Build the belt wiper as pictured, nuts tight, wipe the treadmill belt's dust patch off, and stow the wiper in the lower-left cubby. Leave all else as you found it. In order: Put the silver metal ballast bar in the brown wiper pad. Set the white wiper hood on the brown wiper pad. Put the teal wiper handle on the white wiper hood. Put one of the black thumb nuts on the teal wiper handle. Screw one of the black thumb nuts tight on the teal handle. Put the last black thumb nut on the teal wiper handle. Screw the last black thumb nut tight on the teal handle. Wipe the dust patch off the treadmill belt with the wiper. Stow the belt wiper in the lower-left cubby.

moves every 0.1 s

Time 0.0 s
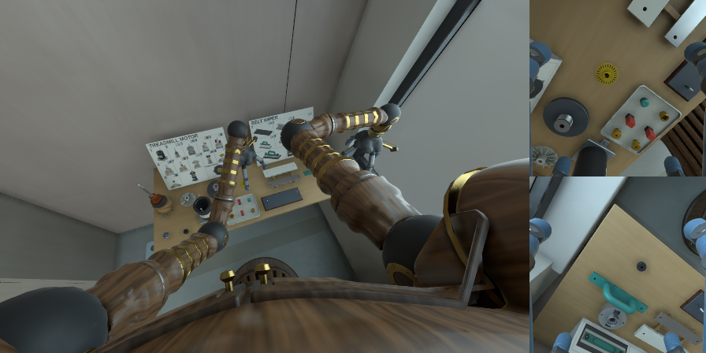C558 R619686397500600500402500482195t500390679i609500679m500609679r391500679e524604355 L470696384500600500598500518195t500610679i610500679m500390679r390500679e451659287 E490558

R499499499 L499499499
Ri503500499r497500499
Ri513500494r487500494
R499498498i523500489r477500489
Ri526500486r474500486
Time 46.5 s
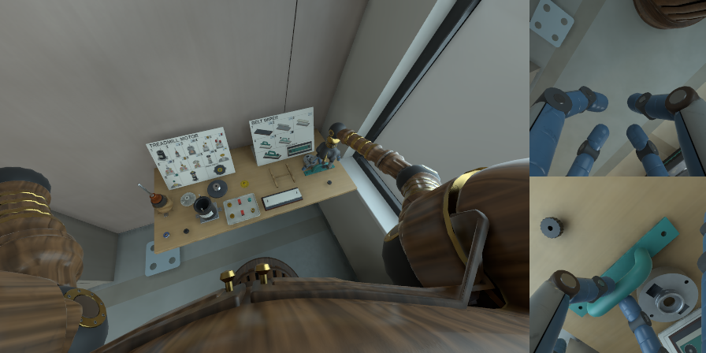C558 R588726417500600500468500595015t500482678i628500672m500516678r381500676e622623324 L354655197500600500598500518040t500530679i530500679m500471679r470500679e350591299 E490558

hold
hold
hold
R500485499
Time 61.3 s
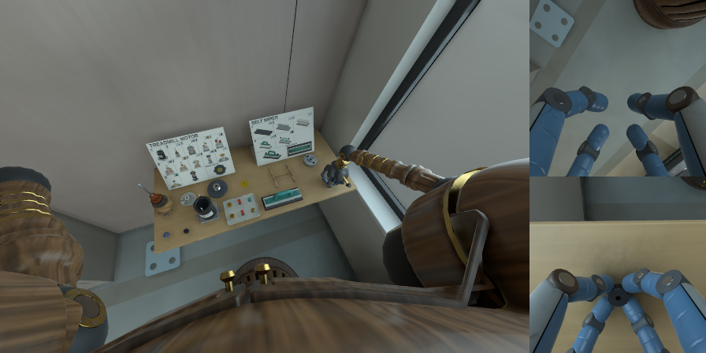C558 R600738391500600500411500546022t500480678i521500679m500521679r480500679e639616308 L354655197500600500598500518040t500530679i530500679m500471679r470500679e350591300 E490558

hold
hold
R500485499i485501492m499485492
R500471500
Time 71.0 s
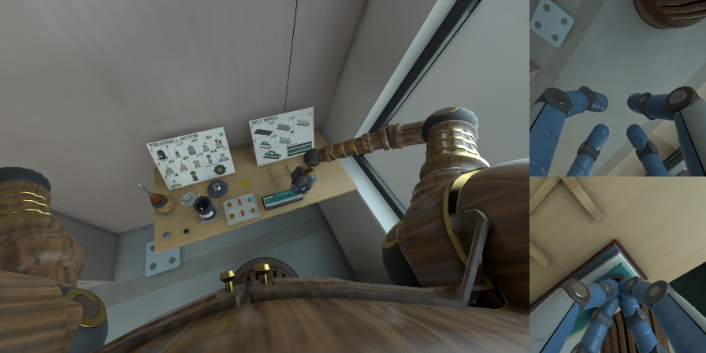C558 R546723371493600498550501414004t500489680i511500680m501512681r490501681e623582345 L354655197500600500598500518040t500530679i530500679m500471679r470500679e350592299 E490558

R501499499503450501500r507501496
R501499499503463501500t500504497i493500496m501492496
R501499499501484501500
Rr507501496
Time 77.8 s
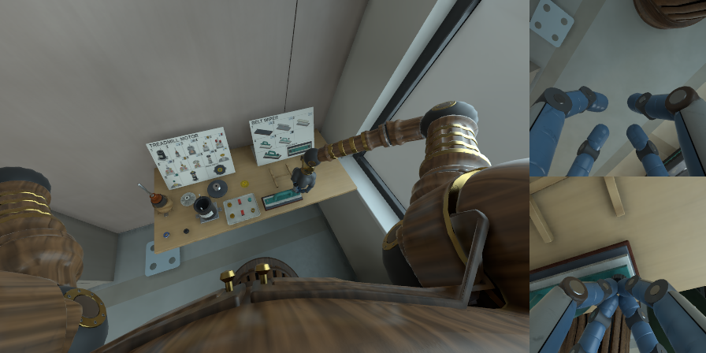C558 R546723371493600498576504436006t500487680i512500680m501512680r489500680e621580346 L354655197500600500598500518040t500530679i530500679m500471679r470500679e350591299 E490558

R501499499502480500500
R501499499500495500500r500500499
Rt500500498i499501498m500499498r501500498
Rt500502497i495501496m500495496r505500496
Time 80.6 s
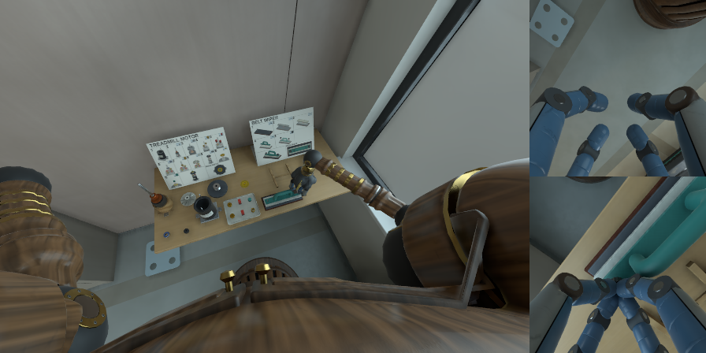C558 R546725372493600499486500599006t500486677i512499677m502511677r490500677e621644296 L354655198500600500598500518040t500530679i530500679m500471679r470500679e350592300 E490558

R500507498495555499500m498498499e471531477
R500506497496555499500
R500506497496554499500r501499500
R500506497495554499500
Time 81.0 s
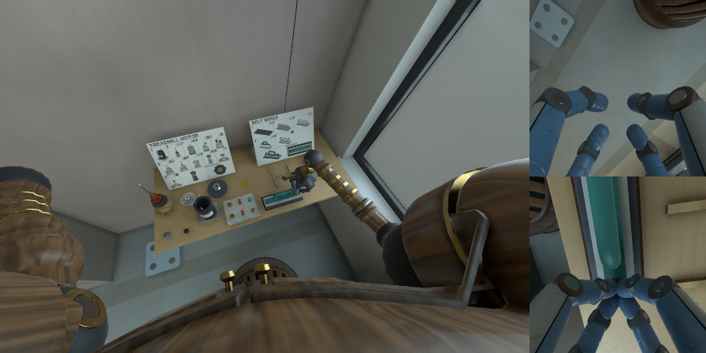C558 R546725372493600499563506577006t500486677i512499677m502511677r491500677e608657285 L354655198500600500598500518040t500530679i530500679m500471679r470500679e350591300 E490558

R500506498495555499500m498499500e457525480
R500506498496555498500e456522482
R499505498496552498500i499501500m498499500e454520483
R500499498497534499500e469513490
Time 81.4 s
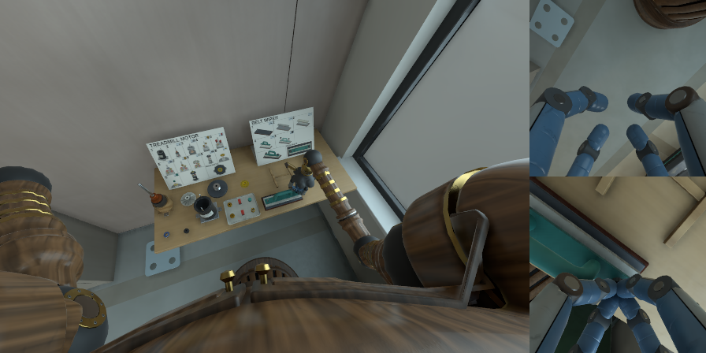C558 R546725372493600498600507507006t500486677i511499677m502512677r490500677e589667277 L354655198500600500598500518040t500530679i530500679m500471679r470500679e350592300 E490558

R500492498499510500500
R501492499502482500500t500503500i498501499
R502496499503458501500e538483516
R502499499503448501500t500503499e547477521
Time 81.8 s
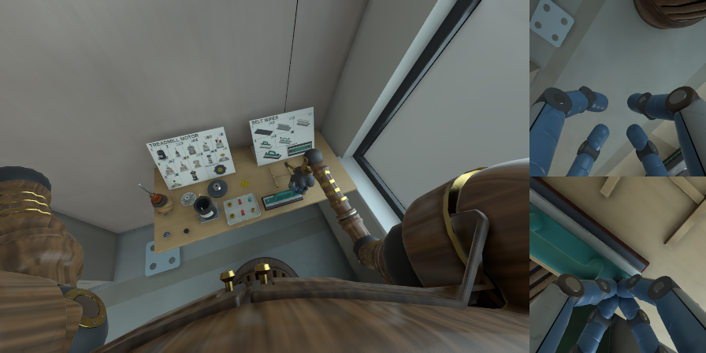C558 R546723371494600498596507527007t500486678i512499678m501513678r490499678e595665279 L354655198500600500598500518040t500530679i530500679m500471679r470500679e351591300 E490558

R502499499503446502500m499497499
R501499499503446502500e540473523
R501499499503446502500
R501500499503445502500i498501499m498497498
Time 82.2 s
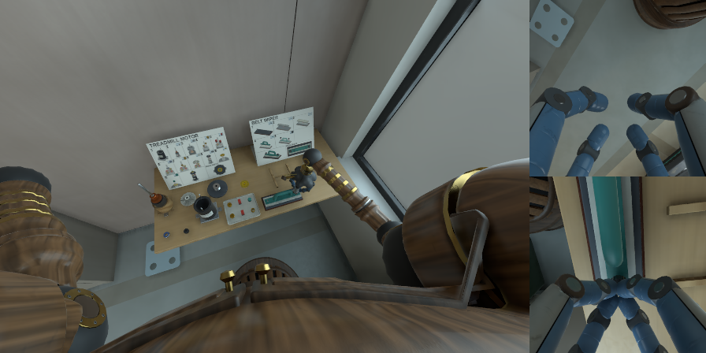C558 R546723371494600498554505584006t500486678i512499678m501512678r489500678e612653289 L354655198500600500598500518040t500530679i530500679m500471679r470500679e350591300 E490558

R501500499503445503500e531468527
R501499500503446503500i497501499
R501499500504446502500
R501499499504446502500
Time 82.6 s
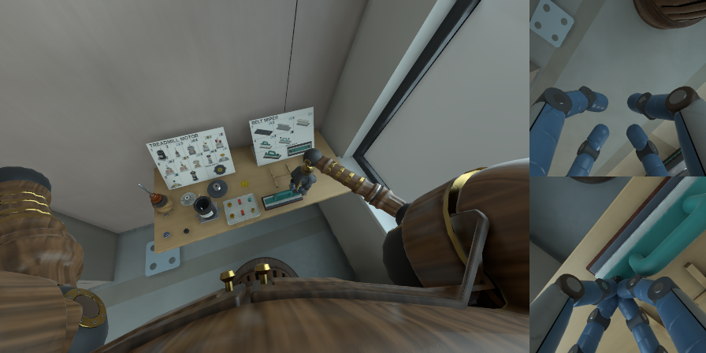C558 R546723371494600498464500593006t500486678i511500678m500513678r489500678e624639300 L354655197500600500598500518040t500530679i530500679m500471679r470500679e350591300 E490558

R501499499503446502500e517465529
R501499500503446502500
R501499500503447502500
R500499499503447502500t500503499i497501499
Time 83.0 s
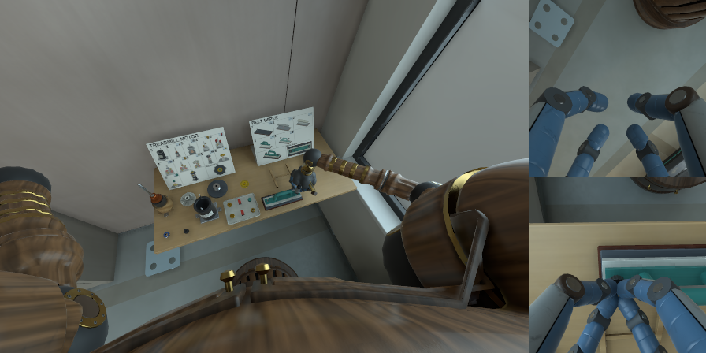C558 R546723371494600498407495536007t500486678i511500678m500513678r489499678e631625312 L354655197500600500598500518040t500530679i530500679m500471679r470500679e350591300 E490558

R500499499503446502500
R501499499504446502500e503467527
R501499499504447501500i497501499
R501499499503447501500
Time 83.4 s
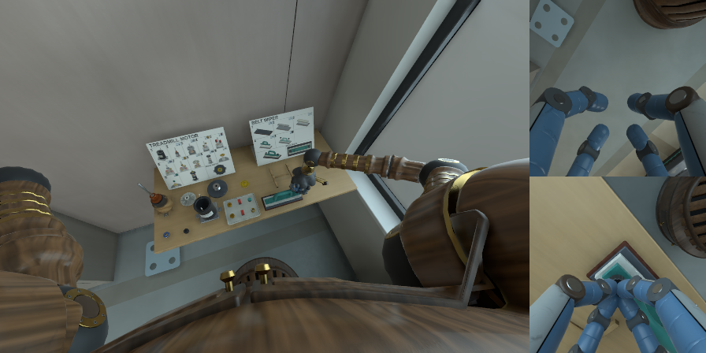C558 R546723371494600498410494456006t500487678i511500678m500513678r489500678e632610323 L354654197500600500598500518040t500530679i530500679m500471679r470500679e350591300 E490558

R500499499503448502500i497502498
R501499499503449502500
R501499499503449501500
R501499499504449501500
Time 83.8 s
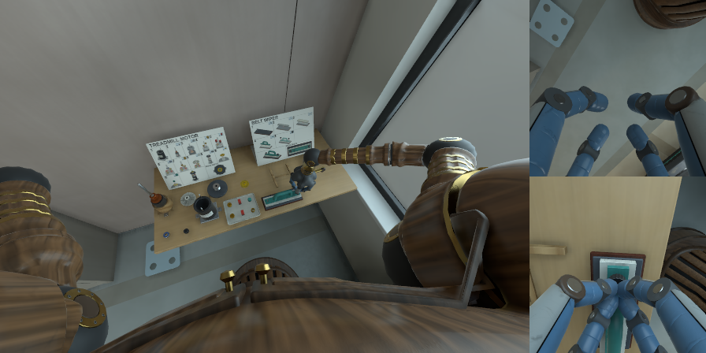C558 R546723371494600498469496405006t500487678i511501678m499513678r489500678e630598333 L354654197500600500598500518040t500530679i530500679m500471679r470500679e350591299 E490558

R501499499504449502500i497501499e489473521
R501499499503449502500
R500499500503449501500
R500500499503449501500m499496498r503499498
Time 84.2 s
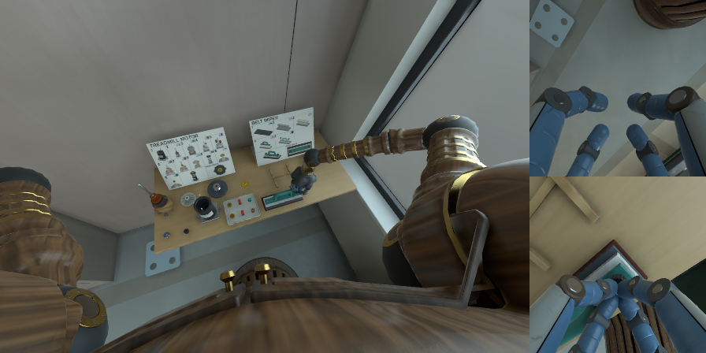C558 R546723371493600498546501411006t500487678i511501678m499513678r489500678e625587341 L354655197500600500598500518040t500530679i530500679m500471679r470500679e350592299 E490558

R501499499503449501500
R502499499503459501500
R501499499502479501500
hold
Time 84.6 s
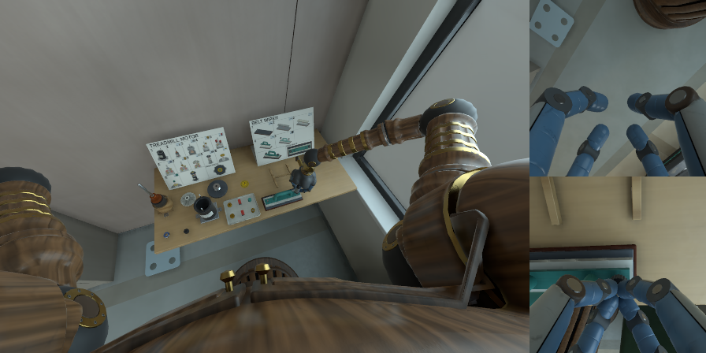C558 R546723371493600498587505451006t500487678i511501678m499513678r489500678e621580346 L354655197500600500598500518040t500530679i530500679m500471679r470500679e350592299 E490558

hold
hold
hold
R500508499i497502499
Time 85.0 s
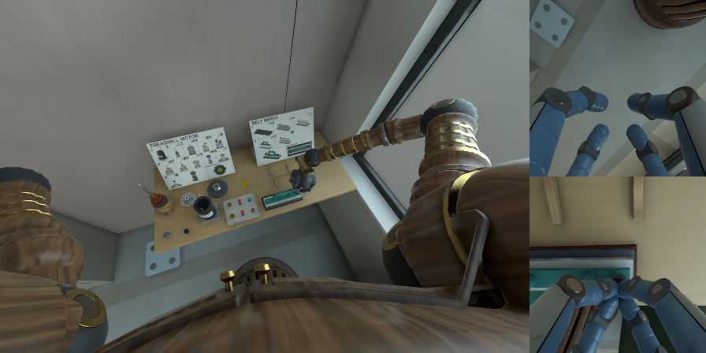C558 R546724371493600498587505451006t500487678i511501678m499513678r489500678e621580346 L354655197500600500598500518040t500530679i530500679m500471679r470500679e350592299 E490558

R500515499499504500500
R501511499498522500500i497502498
R501508498497541499500
R500507498497549499500
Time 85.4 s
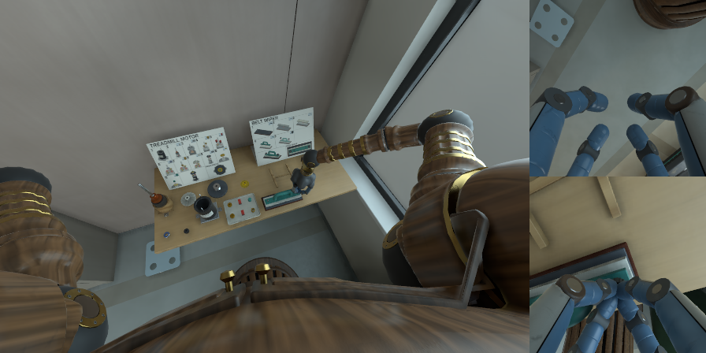C558 R546726372494600498559502420006t500487678i509500677m499512677r489499678e623586344 L354655198500600500598500518040t500530679i530500679m500471679r470500679e350592300 E490558

R500507498497551500500r503499499e511528482
R500507498497552500500
R500507498497552499500i499502500
R500507498497552499500
